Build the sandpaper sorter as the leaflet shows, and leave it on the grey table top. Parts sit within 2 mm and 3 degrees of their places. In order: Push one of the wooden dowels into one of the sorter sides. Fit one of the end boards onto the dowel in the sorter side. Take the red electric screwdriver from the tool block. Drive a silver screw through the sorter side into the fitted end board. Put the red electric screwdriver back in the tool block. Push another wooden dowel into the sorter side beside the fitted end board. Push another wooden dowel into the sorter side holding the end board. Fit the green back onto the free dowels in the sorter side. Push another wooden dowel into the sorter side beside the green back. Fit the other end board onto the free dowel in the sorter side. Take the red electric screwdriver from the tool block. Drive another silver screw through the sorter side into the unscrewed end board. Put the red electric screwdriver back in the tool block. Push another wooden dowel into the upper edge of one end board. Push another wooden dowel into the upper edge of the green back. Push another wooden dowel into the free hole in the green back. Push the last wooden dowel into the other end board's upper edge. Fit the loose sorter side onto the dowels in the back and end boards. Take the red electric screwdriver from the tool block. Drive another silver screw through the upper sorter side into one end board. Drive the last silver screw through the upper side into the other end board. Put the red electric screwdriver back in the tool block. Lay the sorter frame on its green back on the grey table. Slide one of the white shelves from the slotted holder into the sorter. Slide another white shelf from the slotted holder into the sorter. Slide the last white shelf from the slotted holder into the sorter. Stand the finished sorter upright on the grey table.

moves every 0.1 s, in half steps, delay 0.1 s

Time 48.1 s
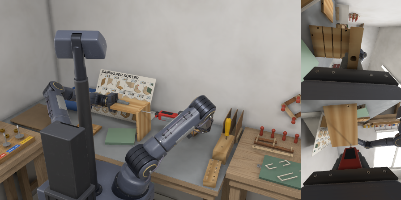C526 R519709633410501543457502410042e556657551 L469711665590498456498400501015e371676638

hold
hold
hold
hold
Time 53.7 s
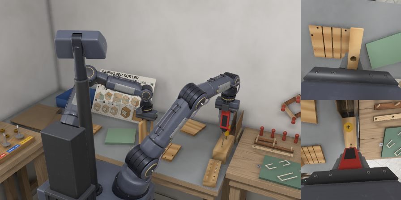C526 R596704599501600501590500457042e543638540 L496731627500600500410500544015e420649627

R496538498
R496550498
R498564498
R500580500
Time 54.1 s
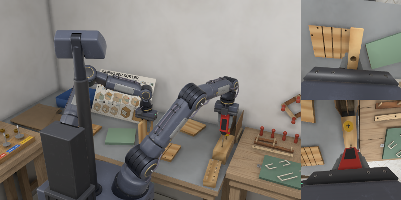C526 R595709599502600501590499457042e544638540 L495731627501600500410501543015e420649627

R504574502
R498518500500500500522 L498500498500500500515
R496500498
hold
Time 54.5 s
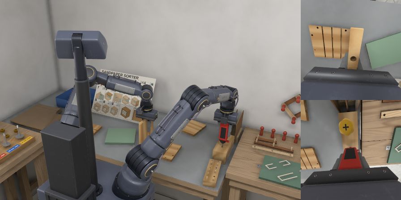C526 R595720599500600500590500457042e546640542 L496731627500600500410500543015e420649627

R498494498
hold
hold
R498492500 L498494500
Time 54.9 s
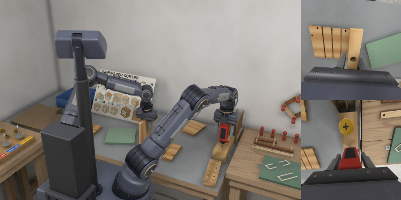C526 R595719599500600500590500457063e545640541 L496731627500600500410500543030e420649627

R498464500 L498466500
R496430500 L498432498
R496404498 L496406498
R494400495502500500500 L492398501500498498500
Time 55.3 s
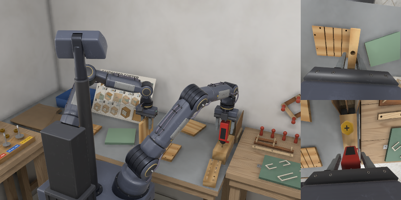C526 R595709599501600500590500457063e543638540 L496721627500600500410500543030e418645624

R478416472508498497500 L475406508499484494500
R459444445514498495460 L449424516499466488540
R448492428519496492460 L422468525496446482540
R448536426525496490460 L408510532492432479540
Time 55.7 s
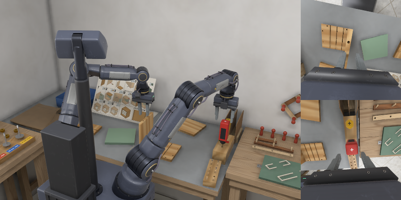C526 R590695592503600508591500458063e534628525 L488703629507600500404506527030e404637617

R452570434529494489500 L407534536486422475540
R455590442531494487500 L405542536482416471540
R464602457531494487470 L411544534478416472540
R473612470529494487500 L413548534474416474530
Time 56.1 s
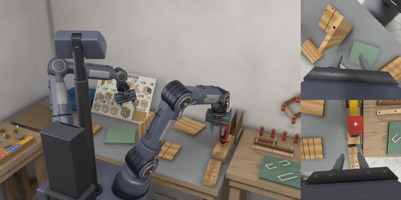C526 R579714577512594533593501463019e522623510 L466712638529596498412526459074e382631606

R484610481525494490500 L416550531470418474500
R493602491519496490500 L416552531466420473500
R497586492511498493500 L412556532460422473500
R497562494 L411562534458426474500
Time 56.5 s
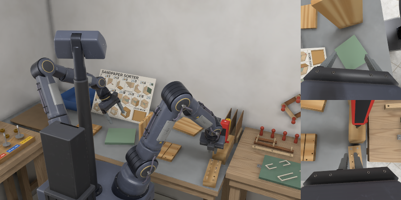C526 R577734575516588545594501466018e529626513 L450722644546589499451524416090e372631600

R498532498502500498500 L418568529460436477500
R500510500 L430570524466450481500
R500500498 L453564516477470488500e459546536
L478552506492488495500
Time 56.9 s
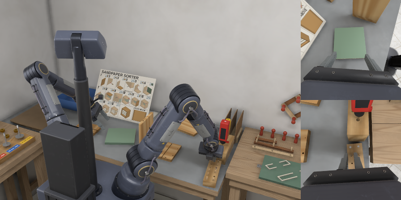C526 R577741575517587547594500466018e532628514 L434737651561579498495502400090e362640605

L496530498498498500500
hold
hold
hold
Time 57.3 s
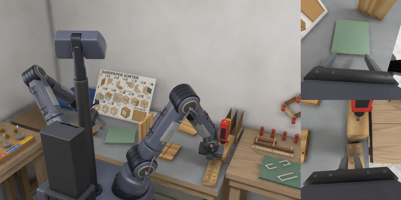C526 R577740575517587547594500466018e532628514 L433742651562579498497500400090e361642608

hold
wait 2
R502498500 L500500500
hold
hold
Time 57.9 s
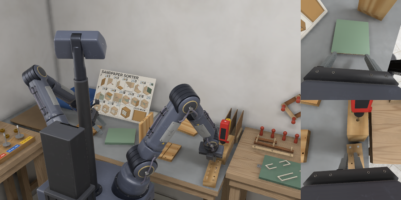C526 R578740575517587547594500466018e532628514 L433743651561579498497500400090e361642608

L500498498
hold
R500504498
R498516498
R498526498502498500500
R498524498
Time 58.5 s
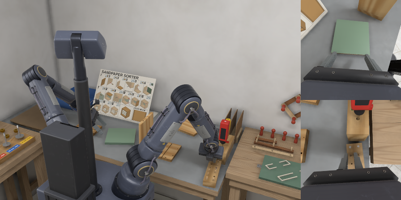C526 R578744575517586547594500466018e535630514 L433742651561579498497500400090e361642608

R500518496500500500482
R498508498
hold
hold
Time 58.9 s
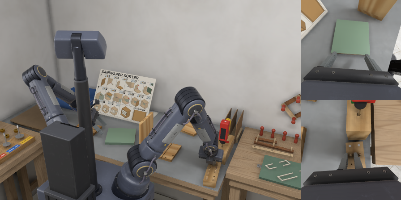C526 R577746575517587547594500466008e537631514 L433742651561579498497500400090e361642608

hold
hold
R500490498
R500468498
R488452503500496500500
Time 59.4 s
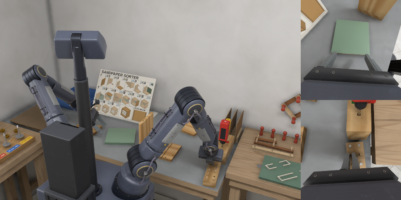C526 R577745575517587547594500466006e535629514 L433742651561579498497500400090e361642608

R459448516496484500500
R428458528492470501500
R403470538490456499500
R385482544488446499500
